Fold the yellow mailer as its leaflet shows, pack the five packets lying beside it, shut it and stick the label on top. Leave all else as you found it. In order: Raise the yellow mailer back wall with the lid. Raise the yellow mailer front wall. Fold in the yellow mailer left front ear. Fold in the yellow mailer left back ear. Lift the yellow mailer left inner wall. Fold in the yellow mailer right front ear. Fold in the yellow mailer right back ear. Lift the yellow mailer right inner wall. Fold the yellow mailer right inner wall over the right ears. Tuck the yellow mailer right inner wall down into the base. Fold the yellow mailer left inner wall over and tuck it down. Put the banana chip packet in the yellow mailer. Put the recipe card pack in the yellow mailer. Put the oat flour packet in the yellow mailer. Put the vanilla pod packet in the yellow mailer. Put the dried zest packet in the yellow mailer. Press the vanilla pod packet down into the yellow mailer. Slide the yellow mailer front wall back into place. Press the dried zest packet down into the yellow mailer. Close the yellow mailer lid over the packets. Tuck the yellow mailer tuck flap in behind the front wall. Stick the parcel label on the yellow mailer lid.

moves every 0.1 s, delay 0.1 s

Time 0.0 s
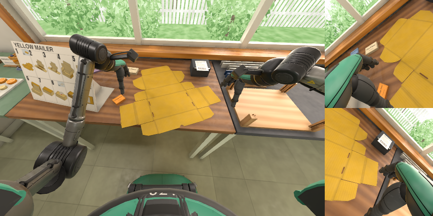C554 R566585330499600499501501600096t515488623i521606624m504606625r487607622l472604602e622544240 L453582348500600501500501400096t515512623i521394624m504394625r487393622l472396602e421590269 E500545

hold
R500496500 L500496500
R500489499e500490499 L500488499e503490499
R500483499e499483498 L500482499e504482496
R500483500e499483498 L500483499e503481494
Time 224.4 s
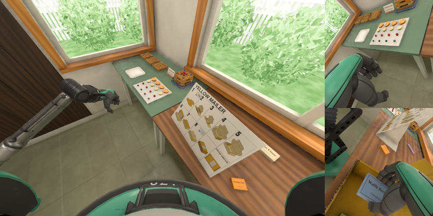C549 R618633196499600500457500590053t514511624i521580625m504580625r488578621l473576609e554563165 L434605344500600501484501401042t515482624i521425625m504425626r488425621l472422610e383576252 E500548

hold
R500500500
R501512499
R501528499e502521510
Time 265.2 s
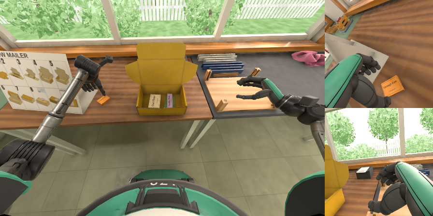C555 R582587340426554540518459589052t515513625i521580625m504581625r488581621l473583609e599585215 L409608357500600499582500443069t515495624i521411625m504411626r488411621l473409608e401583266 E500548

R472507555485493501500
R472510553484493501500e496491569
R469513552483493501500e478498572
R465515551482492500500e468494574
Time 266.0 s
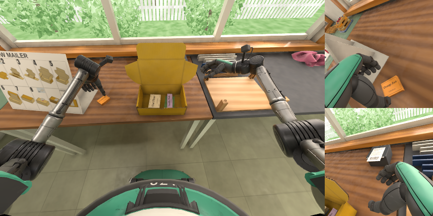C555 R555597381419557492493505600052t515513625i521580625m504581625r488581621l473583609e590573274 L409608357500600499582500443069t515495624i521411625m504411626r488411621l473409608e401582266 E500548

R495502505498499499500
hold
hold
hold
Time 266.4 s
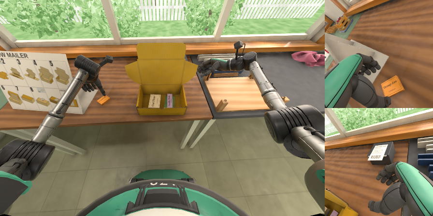C555 R553598384419558488491509599052t515513625i521580625m504581625r488581621l473583609e584568283 L409608357500600499582500443069t515495624i521411625m504411626r488411621l473409608e401582266 E500548

hold
R499500500 L499500501
hold
R500500500
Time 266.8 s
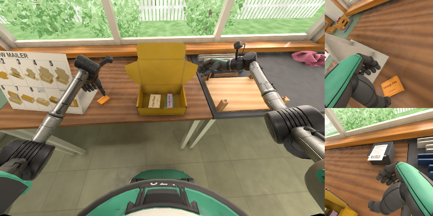C555 R553598384419558488492509599052t515513625i521580625m504581625r488581621l473583609e585568282 L409608357500600499582500443069t515495624i521411625m504411626r488411621l473409608e401582266 E500548

hold
hold
L501517501500502500500t500499500i500501500m500501500r500501500l500501500
L502532502500504500500
L502532501
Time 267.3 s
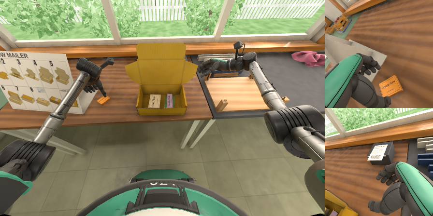C555 R553598384419558488492509599052t515513625i521580625m504581625r488581621l473583609e584568283 L409613358500600499581500442068t515495624i521411625m504412626r488411621l473409609e401583266 E500548

L500524500l500501501
L500521500l499500500
L500519500
L500511499
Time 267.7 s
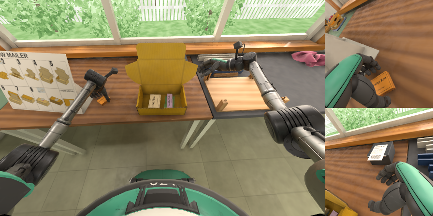C555 R553598384419558488492509599052t515513625i521580625m504581625r488581621l473583609e584568283 L409624358500600499580500441067t515494624i521412625m504412626r488412621l473410609e403586263 E500548

L500504499
hold
hold
Lt500494500i500505500m500505500r500505500l500508501
hold
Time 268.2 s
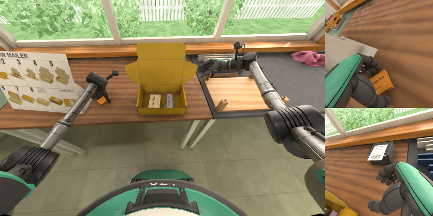C555 R553598384419558488492509599052t515513625i521580625m504581625r488581621l473583609e584568283 L409625358499600500580500441067t515494624i521412625m504412625r488412621l472410609e403586263 E500548

Lt500494500i500505500r500505500
Lt500495500i500505500m500505500r500505500l500504500
Lt500496500i500505500m500505500r500505500l500504500
Lt500496500i500505500m500505500r500505500l500504500
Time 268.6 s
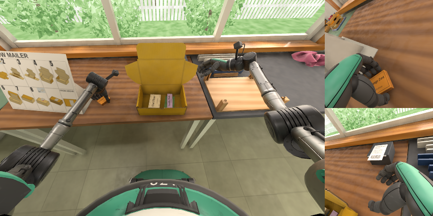C555 R553598384419558488492509599052t515513625i521580625m504581625r488581621l473583609e584568283 L409625358499600500580500441055t515487624i521417625m504418625r488419621l472419609e403586263 E500548

Lt500496500i500505500m500505500r500505500l500504500
Lt500496500i500505500m500505500r500505500l500504500
Lt500496500i500505500m500505500r500505500l500504500
Lt500501500i500505500m500505500r500505500l500504500
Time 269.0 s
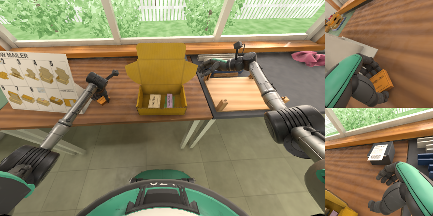C555 R553598384419558488492509599052t515513625i521580625m504581625r488581621l473583609e584568283 L409625358499600500580500441047t515483624i521419625m504424625r488425621l472424609e403586263 E500548

Li500505500m500499500r500499500l500505500
Li500505500m500499500l500505500
Li500505500l500505500
Li500505500l500505500
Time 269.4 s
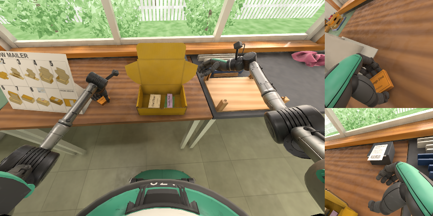C555 R553598384419558488492509599052t515513625i521580625m504581625r488581621l473583609e584568283 L409625358499600500580500441047t515484624i521422626m504424625r488425621l472430609e403586263 E500548

Li500505500l500505500
Li500505500l500505500
Li500506500l500506500
Li500506500l500506500
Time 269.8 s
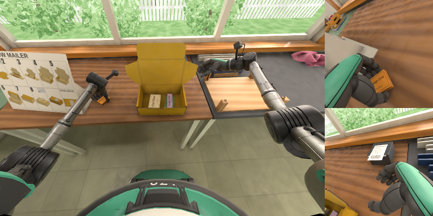C555 R553598384419558488492509599052t515513625i521580625m504581625r488581621l473583609e584568283 L409625358499600500581500441046t515484624i521424626m504424625r488424621l472436609e403586263 E500548

Li500506500l500506500
Lt500497500i500503499m500501500l500494500
Lt500492500i500504499m500502500l500488500
Lt501487498i500506498m500503499r500501500
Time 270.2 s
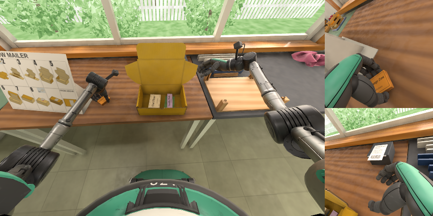C555 R553598384419558488492509599052t515513625i521580625m504581625r488581621l473583609e584568283 L409625358499600500581500441044t515484624i521425626m504425625r488424621l472438610e403586263 E500548

Lt501488498i500508499
Lt501488498i500510499m500504499l500499500
Li500509499m500505499r500501500
hold
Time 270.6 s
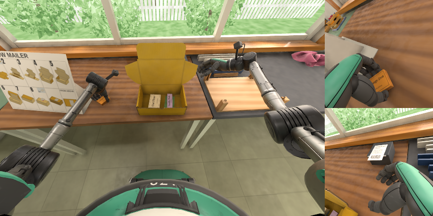C555 R553598384419558488492509599052t515513625i521580625m504581625r488581621l473583609e584568283 L409625358499600500581500441042t515481624i521425626m504425625r488425621l472429609e403586263 E500548

hold
L506486501
L512471502500502499500
L522462502500507499500
L531464500499514500500e498493509
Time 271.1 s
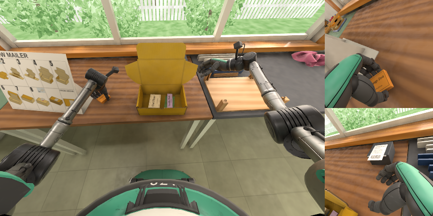C555 R553598384419558488492509599052t515513625i521580625m504581625r488581621l473583609e585568283 L411619359500600500580500440041t515482624i522426626m504425625r488425621l472430610e403586264 E500548

L536474497499524500500e493494502
L537485494500531499500
L537491492500533499500
L537491491500534499500
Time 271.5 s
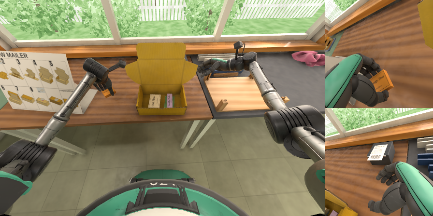C555 R553598384419558488492509599052t515513625i521580625m504581625r488581621l473583609e584568283 L426608357500600499556500417041t515482624i522426626m504426625r488425621l472430610e401584265 E500548

L536490492500534499500
L536491492500534499500
L534492492500535499500
L533492493500535499500
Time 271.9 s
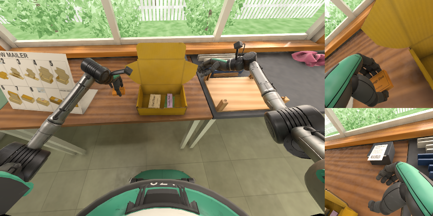C555 R553598384419558488492509599052t515513625i521580625m504581625r488581621l473583609e584568283 L442604354499600500509500400041t515482624i522426626m504426625r488425621l472430610e398582263 E500548

L531492494500534499500
L529493495500534498500
L527496496500534498500
L527497497500534499500
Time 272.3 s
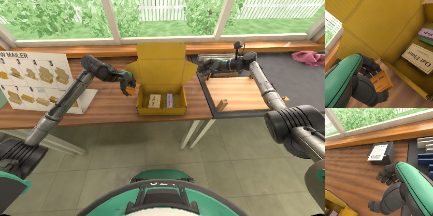C555 R553598384419558488492509599052t515513625i521580625m504581625r488581621l473583609e585568283 L456601351499600500458499409041t515482624i522426626m504426625r488425621l472430610e398580266 E500548

L528498498500534499500
L529499498500534499500
L531500498500534499500
L532500498500534499500
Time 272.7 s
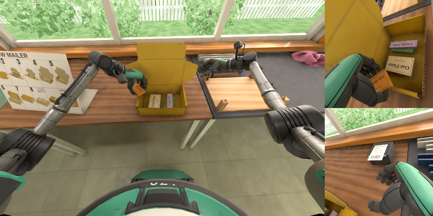C555 R553598384419558488492509599052t515513625i521580625m504581625r488581621l473583609e585568283 L468600349500600500419499442041t515482624i522426626m504426625r488425621l472430610e402578273 E500548

L533499498500534499500
L532499498500531499500
L520499499500519500500
L507499499500507500500
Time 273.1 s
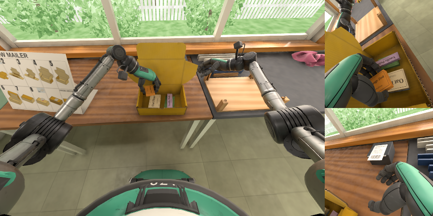C555 R553598384419558488492509599052t515513625i521580625m504581625r488581621l473583609e584568283 L482600348500600500401500488041t515482624i522426626m504426625r488425621l472430610e413575283 E500548

hold
hold
hold
hold
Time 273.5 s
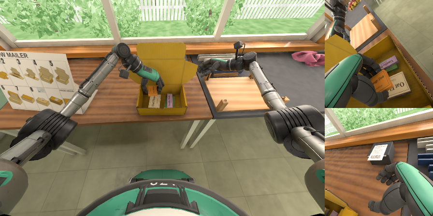C555 R553598384419558488492509599052t515513625i521580625m504581625r488581621l473583609e585568283 L484600348500600499400500494041t515482624i522426626m504426625r488425621l472430610e415574285 E500548

L500515500
L499530499
L500534498
L500529498
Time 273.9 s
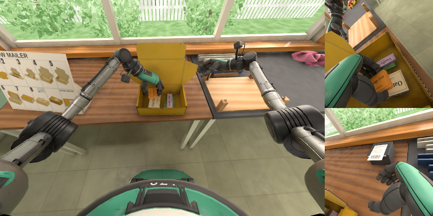C555 R553598384419558488492509599052t515513625i521580625m504581625r488581621l473583609e584568283 L484607348500600499400500494041t515482624i522426626m504426625r488425621l472430610e415576283 E500548

L500523499
L500516499
L500508499
hold
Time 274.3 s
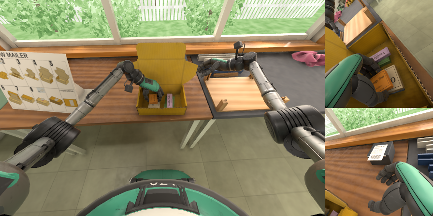C555 R553598384419558488492509599052t515513625i521580625m504581625r488581621l473583609e584568283 L484616348500600499400500494041t515482624i522426626m504426625r488425621l472430610e416579281 E500548

L500500500
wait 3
Lt500494500i499504500m500502500
Lt499500500i500501500m500501500
Lt500501500i500499500m500499500r500499500l500499500
Lt500501500i500498500m500498500r500498500l500498500
Lt500501500i500497500m500497500r500497500l500497500
Lt500502500i500496500m500497500r500496500l500496500
Lt500507500i500490500m500492500r500492500l501490500
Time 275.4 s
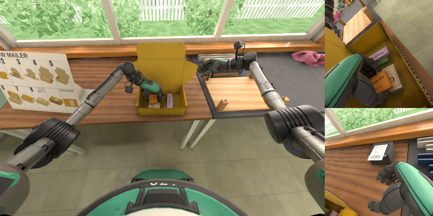C555 R553598384419558488492509599052t515513625i521580625m504581625r488581621l473583609e584568283 L484618348500600499400500494046t515484625i521424626m504424625r488423621l473428610e416580280 E500548

Li500489500r500493500l500489500
Lt500504500i500490499m500494500
Li500498499m500496500l500494499
Li500502500
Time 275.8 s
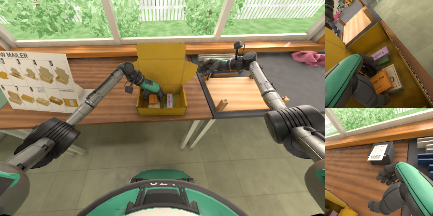C555 R553598384419558488492509599052t515513625i521580625m504581625r488581621l473583609e584568283 L484618348500600499400500494060t515490625i521414626m504417625r488416621l473417610e416580280 E500548

Ll500498500
L501488500500499500500i500502500
L502467500500496500500
L508463498500488501500m500501500
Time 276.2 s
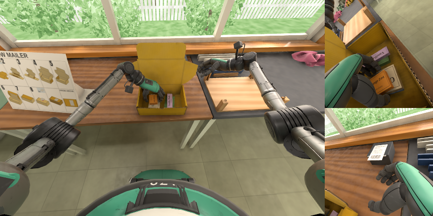C555 R553598384419558488492509599052t515513625i521580625m504581625r488581621l473583609e585568283 L484616348500600499400500493061t515491625i521415625m504414625r488416621l473413609e416579281 E500548

L517479495499475501500
L523493494499466501500
L524497494500463501500
L525497494500462502500
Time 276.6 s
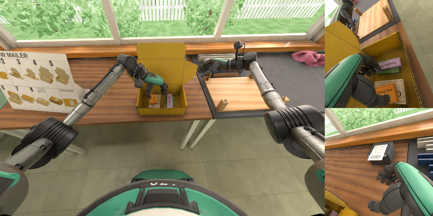C555 R553598384419558488492509599052t515513625i521580625m504581625r488581621l473583609e585568283 L489606346499600499405499467061t515491625i521415625m504415625r488416621l473413609e415580280 E500548

L525497493499462502500
L525497493500463501500
L525497493500463501500
L520497495500471501500
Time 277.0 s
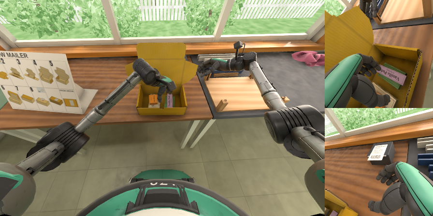C555 R553598384419558488492509599052t515513625i521580625m504581625r488581621l473583609e584568283 L501604343499600497443497418060t515491625i521415625m504415625r488416621l473413609e423584279 E500548

L510498498500486501500
hold
hold
hold
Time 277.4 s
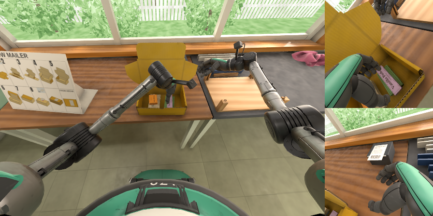C555 R553598384419558488492509599052t515513625i521580625m504581625r488581621l473583609e584568283 L506604342500600496467496406060t515491625i521415625m504415625r488416621l473413609e431586279 E500548

hold
hold
L500500499
hold
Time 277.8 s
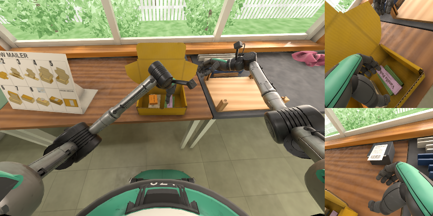C555 R553598384419558488492509599052t515513625i521580625m504581625r488581621l473583609e584568283 L506604342499600496467496406060t515491625i521415625m504415625r488416621l473413609e431586279 E500548

L500500499
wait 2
L500510501t500495500i500506500m500506500r500506500l500505500
L500520502t500489500i500512500m500511500r500511500l500510500
L500523502t500489500i500513500m500512500r500512500l500511500
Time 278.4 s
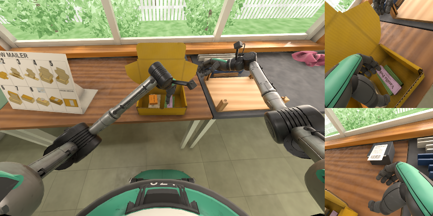C555 R553598384419558488492509599052t515513625i521580625m504581625r488581621l473583609e584568283 L506605342499600496467496406058t515490625i521417625m504416625r488417621l473415610e431586279 E500548

L500522501t500489500i500512500m500512500r500512500l500510500
L500519501t500490500i500509500m500510500r500505500l500510500
L500517501t500492500i500504500m500505500r500505500l500504500
L500515500t500496500i500503500m500504500r500504500l500504500
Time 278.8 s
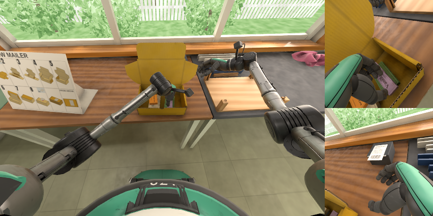C555 R553598384419558488492509599052t515513625i521580625m504581625r488581621l473583609e584568283 L506615343499600496467496406029t515476625i521432625m504432625r488431622l473429610e430588276 E500548

L500513499t501496499i500502500
L499512498t501486496i499507499m500504499
Lt502480494i499509498m500505499
hold
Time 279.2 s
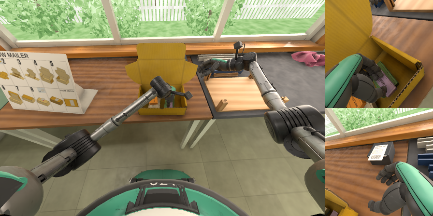C555 R553598385419558488492509599052t515513625i521580625m504581625r488581621l473583609e585568283 L507618344500600498467498406017t515469624i521437624m504437624r488435622l473432610e430589275 E500548

Lt499510503i500497501m500497501
L498510497498500502500i501493503m500494502
L498512497i501491503
L498514498t499509502i501491503m500494503
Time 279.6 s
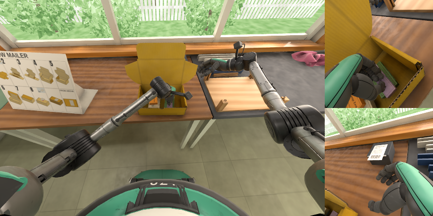C555 R553598384419558488492509599052t515513625i521580625m504581625r488581621l473583609e584568283 L507618344500600498467498406008t516463623i521441623m504439624r488435622l473432610e430589275 E500548

L498515498t499509502i501490503m500494503
Lt499510502i501489503
Lt499511502i501488503m499493503
Lt499512502i501487503
R497501502 Lt499512502i500486503m499492503
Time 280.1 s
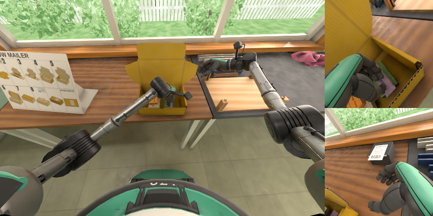C555 R553598385419558488492509599052t515513625i521580625m504581625r488581621l473583609e585568283 L507618344500600498467498406013t516467623i521440624m504438624r488435622l473432610e430589275 E500548

R484501502 Lt499512502i500485503
R469501502 Li501484503m500492503
R461501502500500500500 Lt499511502i501484504
R463501500501500500500 Li501484504m500492504
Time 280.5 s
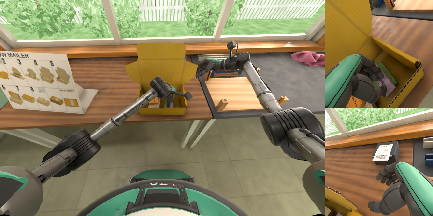C555 R544598385419558488492509599052t515513625i521580625m504581625r488581621l473583609e583570283 L507618344500600498467498406019t515471624i521438624m504436624r488435622l473432610e430589276 E500548

R478499489505500500500 Li501484504
R493498477509499500500 Lt499505501i501483503
R497498472511496500500 Lt500502501
R492498473510492501500t500498499 Lt500499500i501482502
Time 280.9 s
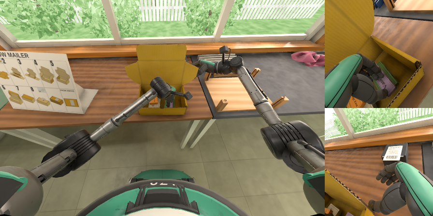C555 R535596378420559493491499600050t515515625i521580625m504581625r488581621l473583609e585577276 L507617344501600498467499406027t514478625i521438625m504435625r488435622l473432610e430589276 E500548

R485498477505490501500e507505488 Lt500498500
R479496482500489500500t502495500 Lt500497500i501482502
R474493490495490500500t504493501 Lt501496499
R471491499490492500500t505493501 Lt501494499i500484502
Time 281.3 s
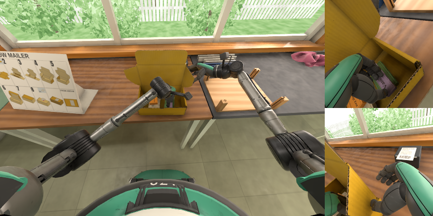C555 R528595368422560485476493597048t511517624i521580625m504581625r488581621l473583609e588580270 L507618344500600498467499406028t514477626i521435626m504435626r488435622l473432610e430589276 E500548

R472491508489497502500t506494501 Lt501494499
R476493514489504504500t506497500
R483497512491514507500t506500500
R490501508495520509500t505502500 Li500486502
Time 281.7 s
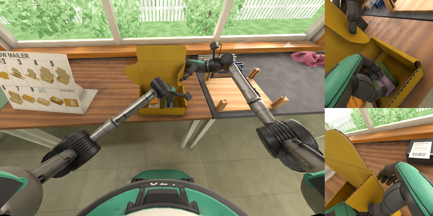C555 R517591370419554476476507597058t515508624i521580625m504581625r488581621l473583609e583578277 L507618344501600499467499406022t515472625i521434625m504435625r488435622l473432610e430590275 E500548

R496502504498514507500t503504500 Lm500494502
Rt502505500
Rt501506500
R500503503t501506500 Lm500495502
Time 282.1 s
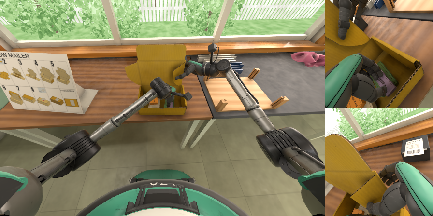C555 R515590371412546488491508599056t517509624i521580625m504581625r488581621l473583609e583581273 L507618344501600499467499406022t515471625i521434625m504434625r488435622l473432610e430590275 E500548

Rt500506500 Li500487502
Rt499501500i500497500m500497500r499497500l500498500
Rt498500500i500495500m500495500r499495500l500496500 Lt500499499m500496502
Rt498499500i500495500 Li501488502
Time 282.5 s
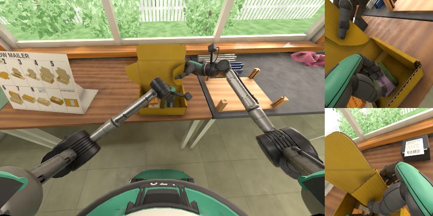C555 R515590371412546488491508599052t517512624i521579625m504579625r488580621l473581609e583582273 L507618344501600499467499406022t515471625i521434625m504434625r488435622l473432610e430590275 E500548

Rt498500500i500495500m500495500r500495500l500496500
Ri500495500m500495500r500495500l500496500
Ri500495500m500495500 Lm500496502
Ri500495500m500495500r500496500l500496500
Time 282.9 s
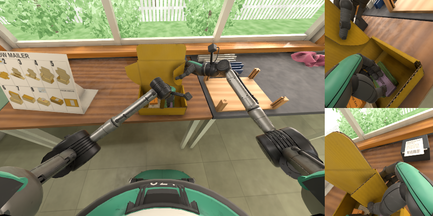C555 R515590371412546488491508599047t515510624i521572625m504573625r487573621l473576609e583582273 L507618344501600499467500406021t515470624i521434625m504435625r488435622l473432610e430590275 E500548

Ri500495500m499495500r500496500l500496500
Ri500495500m499495500r500496500l500496500 Lt500501501i500488503
Ri500495500m500495500r500496500l500496500 Li500489503
Ri500494500m500495500r500496500l500495500 Lm500497502
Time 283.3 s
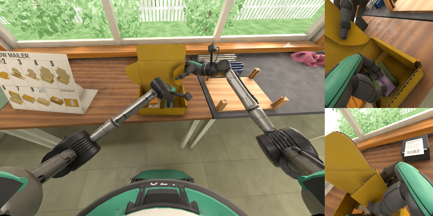C555 R515590371412546488491508599041t515510624i521566626m504566625r487569621l473572609e583582273 L507618344501600499467500406021t515471624i521435626m504435626r488435622l473432610e430590275 E500548

Ri500494500m500495500r500496500l500495500
Ri500494500m500495500r500496500l500495500
Ri500494500m500495500r500496500l500495500
Ri500494500m500495500r500496500l500494500 L498517499i501488501
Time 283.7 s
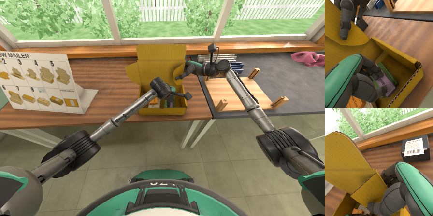C555 R515590371412546488491508599035t515510624i521559626m504560625r487564621l473565610e583582273 L507618344501600499467500406021t515471625i521436626m504435626r488435622l473432610e430590275 E500548

Ri500494500m500495500r500496500l500494500
Ri500494500m500495500r500496500l500494500
Rm500495500r500496500l500494500
Rt500514499i499495498m500498499r500493500l500492500 Lm499498502
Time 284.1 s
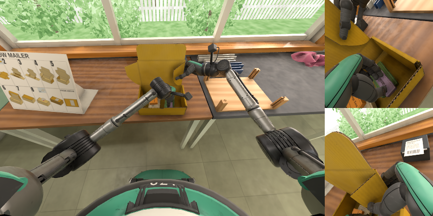C555 R515590371412546488491508599029t515510624i521553626m504554625r487559621l472558610e583582273 L507618344501600499467499406022t515471625i521435625m504434625r488435622l473432610e430589275 E500548

Rt501527496i499490495m500497497r500490500l500493500
Rt503538491i498484492m501495496
Rt503531491i499482491m501494497
Rt502519495i497483492m501492499r500497500l500498499
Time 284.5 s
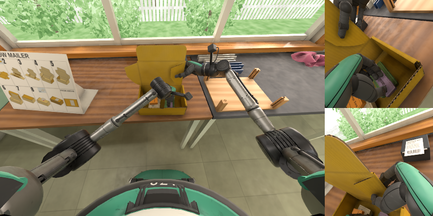C555 R515591371412546488491508599004t516529622i523547624m504549622r487549622l472550610e583582272 L507618344501600499466499406022t515471625i521435625m504435625r488435622l473432610e430589275 E500548

Rt502522493i495480490m500493499r501495498 Lt500500499m499499501
Ri497479489r502494497l500499500
Rt503527490m500491496r502494497
Rt503529490i497481490r501496498 Lm500498502
